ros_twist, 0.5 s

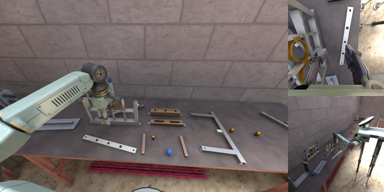R 589 223 177, 1 0 -100, -100 10 -1, 53. Base. Head 4 35. Camera 244 7 559, 82 6 -57, 7 -100 0

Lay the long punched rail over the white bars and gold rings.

twist: {linear: {x: -0.088, y: 0.027, z: -0.187}, angular: {x: 0.01, y: 0.00, z: -0.15}}
gripper: {position: 0.053}
cmd_vel: {linear: {x: 0.000, y: 0.000}, angular: {z: 0.000}}
head: {pan: 0.00, tilt: 0.00}
